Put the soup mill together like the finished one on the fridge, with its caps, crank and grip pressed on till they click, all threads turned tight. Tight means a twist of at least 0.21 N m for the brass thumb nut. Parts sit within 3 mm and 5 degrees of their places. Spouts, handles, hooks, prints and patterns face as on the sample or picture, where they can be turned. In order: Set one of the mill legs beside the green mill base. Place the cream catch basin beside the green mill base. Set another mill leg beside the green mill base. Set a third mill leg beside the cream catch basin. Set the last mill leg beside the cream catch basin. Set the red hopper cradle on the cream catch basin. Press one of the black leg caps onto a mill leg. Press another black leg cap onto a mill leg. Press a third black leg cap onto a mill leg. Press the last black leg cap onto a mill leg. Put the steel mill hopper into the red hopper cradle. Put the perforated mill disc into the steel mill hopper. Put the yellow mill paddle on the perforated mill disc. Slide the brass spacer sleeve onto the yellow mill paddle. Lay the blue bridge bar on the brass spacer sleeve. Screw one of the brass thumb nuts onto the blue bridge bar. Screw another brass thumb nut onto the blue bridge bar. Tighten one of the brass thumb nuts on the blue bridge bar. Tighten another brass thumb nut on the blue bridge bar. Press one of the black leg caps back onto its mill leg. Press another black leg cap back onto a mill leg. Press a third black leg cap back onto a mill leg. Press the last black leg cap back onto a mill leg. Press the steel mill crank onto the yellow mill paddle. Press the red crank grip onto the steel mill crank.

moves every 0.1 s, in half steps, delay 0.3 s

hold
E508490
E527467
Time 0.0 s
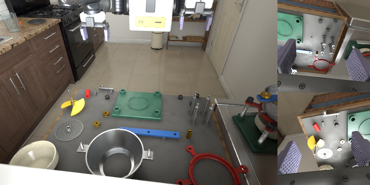C537 R453564439500600500599500488094e406531504 L559548426500600500599500489094e617515482

E548440
E560426
E553435
hold
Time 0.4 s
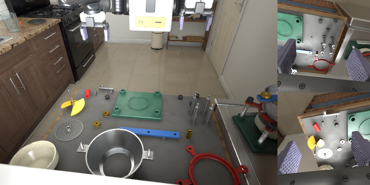C537 R453564439500600500599500488094e406531504 L559548426500600500599500489094e617515482

hold
hold
hold
hold
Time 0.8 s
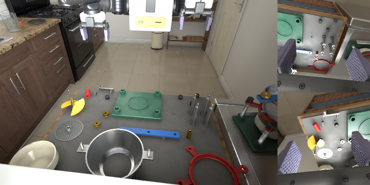C537 R453564439500600500599500488094e406531504 L559548425500600500599500489094e617515482

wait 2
L503510511
L507524524
L514544543
L518560560
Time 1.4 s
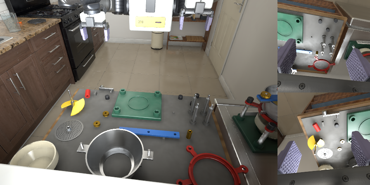C537 R453564439500600500599500488094e406531504 L559549426500600500599500489094e618515482

L521568569
L522570573e556524526
L522572573e553524527
L522574571e549528526
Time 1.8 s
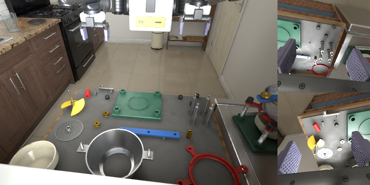C537 R453564439500600500599500488094e406531504 L563559436500600500599500489094e629521486

L519576566
L518582560
L516588551
L513594542
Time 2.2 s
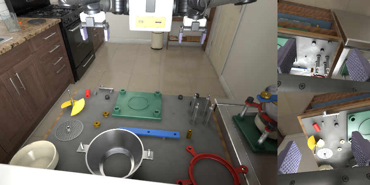C537 R453564439500600500599500488094e406531504 L567575452500600500599500489094e640527492

L509596531e514538501
L507600522e503538495
L505598514e497544489
L502592507e491542486
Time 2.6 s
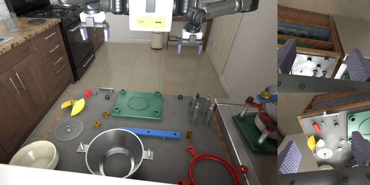C537 R453564439500600500599500488094e406531504 L570595463500600500599500489094e645536493

L500570502
L500544498
L500518498
L500506500
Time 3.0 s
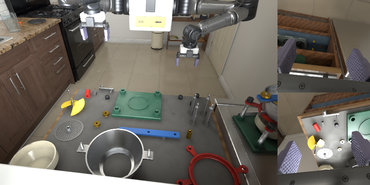C537 R453564439500600500599500488094e406531504 L571616465500600500599500489094e644544491

hold
hold
R500498500 L500498500
R500492500 L500490500
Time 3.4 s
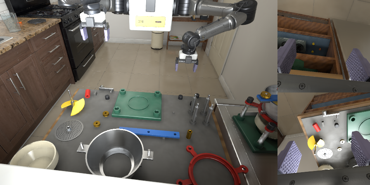C537 R453564439500600500599500488094e406531504 L571620465500600500599500489094e644546490

R500478500e500480500 L500476500e500476500
R500462500e500462500 L500462500e498458500
R500450498e502454500 L500452498e500452500
R500452500e502458500 L500452500e501458502
R500460502e500462500 L500458500e502462500
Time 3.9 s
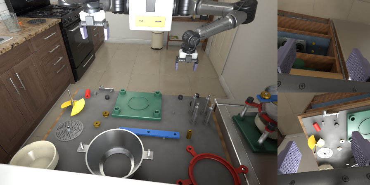C537 R453560439500600500599500488094e406526504 L571616465500600500599500489094e644541490

R500462500e500462500 L500462500e500460500
R500462500e500462500 L500462500e500462500
R500464500e500462500 L500464500e500464500
R500464500e500464500 L500464500e500464500
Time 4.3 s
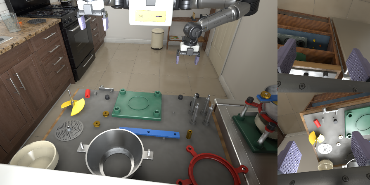C537 R453550439500600500599500488094e406517504 L571606465500600500599500489094e644532491

R500464500e500464500 L500464500e500464500
R500466500e500464500 L500466500e500464500
R500474500e498468500 L500476500e499468498
Re498482500 L500488500e499482498
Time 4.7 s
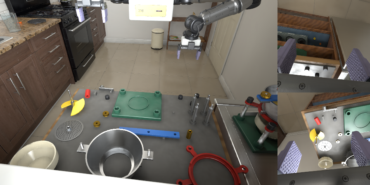C537 R453542439500600500599500488094e406509504 L571598465500600500599500489094e644524491

hold
hold
hold
hold
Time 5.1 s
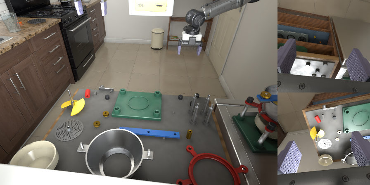C537 R453538439500600500599500488094e406505504 L571594465500600500599500489094e644519490

L500500500
B506500500
B516500500
B528500500
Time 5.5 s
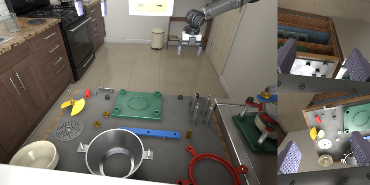C537 R453538439500600500599500488094e406505504 L571594465500600500599500489094e644519490

B539500500
B547500500
B554500500
B560501501
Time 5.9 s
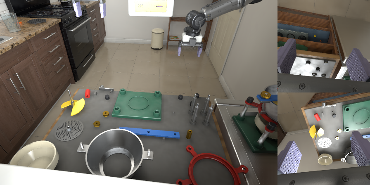C537 R452538431500600500599500488094e405505493 L570594457500600500599500489094e643520479

B564501501
B565500500
B564500500
B561500500
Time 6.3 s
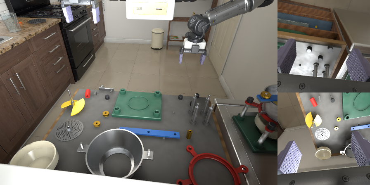C537 R450538406500600500599500489094e402505467 L568594432500600500599500489094e640520454

B556500500
B550500500
B541500500
B531500500
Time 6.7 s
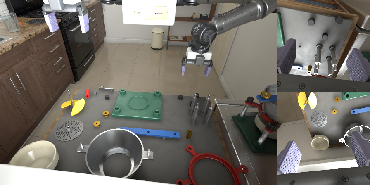C537 R447538378500600500599500489094e399505440 L565594404500600500599500489094e637520427

B520500500
B509500500
hold
hold
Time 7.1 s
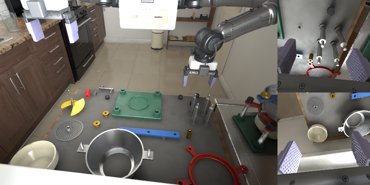C537 R445538361500600500599500489094e397505426 L563594387500600500599500489094e635520412

hold
hold
hold
hold
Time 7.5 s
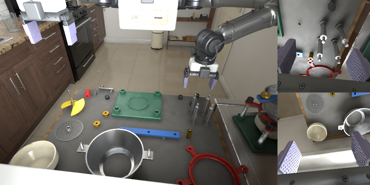C537 R445538361500600500599500489094e397505425 L563594387500600500599500489094e635520412

hold
E493514
E478541
E459575
E445602
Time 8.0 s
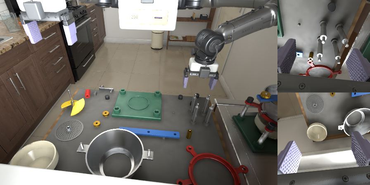C537 R445538360500600500599500489094e397505425 L563594387500600500599500489094e635520412

E439612
E445603
E460575
hold
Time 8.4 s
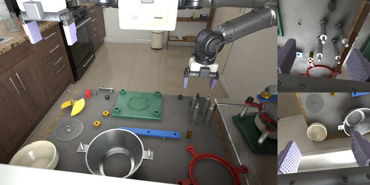C537 R445538360500600500599500489094e397505425 L563594387500600500599500489094e635520412

hold
hold
hold
hold
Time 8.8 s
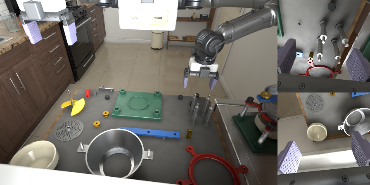C537 R445538360500600500599500489094e397505425 L563594387500600500599500489094e635520412

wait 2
L500502500500496500460
L500506498500492500460
L500512498500484500460
L500518496500478500460
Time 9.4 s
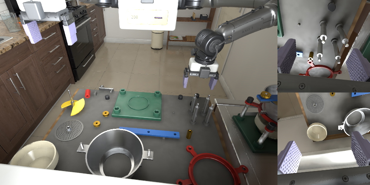C537 R445538360500600500599500489094e397505425 L563594387500600500599500489094e635520412

L500520496500476500460
L500518496500476500463
L500514496500480500500
L500508498500488500500
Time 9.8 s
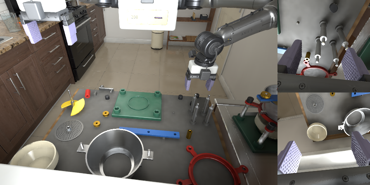C537 R445538360500600500599500489094e397505425 L563597386500600500600500502066e635522411

hold
hold
hold
hold
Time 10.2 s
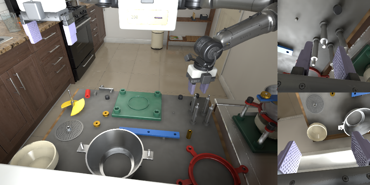C537 R445538360500600500599500489094e397505425 L563600386500600500599500515034e634523411

hold
L500518500
L500536502
L500552502
L500558500e487524489
L500548500
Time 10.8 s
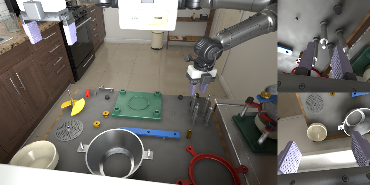C537 R445538360500600500599500489094e397505425 L563602386500600500599500514034e634525410

L500532500
L500516500
hold
hold
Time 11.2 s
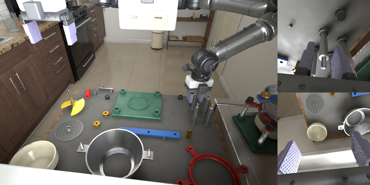C537 R445538360500600500599500489094e397505425 L563613386500600500599500514034e632530409

L500498500500498500466
hold
hold
hold
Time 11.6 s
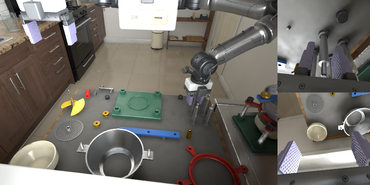C537 R445538360500600500599500489094e397505425 L563614386500600500599500515034e631530409

hold
hold
hold
hold
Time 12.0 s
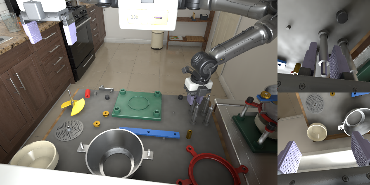C537 R445538360500600500599500489094e397505425 L563614386500600500599500515017e632530409

hold
hold
hold
hold
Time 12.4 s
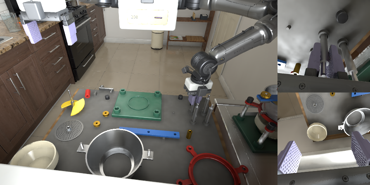C537 R445538360500600500599500489094e397505425 L563614386500600500599500515015e632530409

R492508497500506500460 L500488500
R481518492500512500460 L498470500500502500500
R466534486500520500460 L487450506500504500500
R453546479500528500500 L467440512500506500500
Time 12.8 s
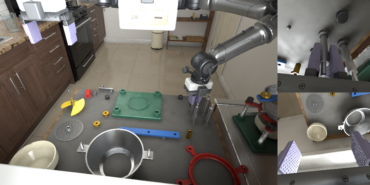C537 R444538360500600500599500487094e397505425 L563613386500600500599500515015e632530409

R447554476500534500500 L438456523500508500500e460474470
R447558476500536500460 L415482532500510500500
R451560475500536500460 L404498537500508500500
R457564477500536500460 L404504537500508500500
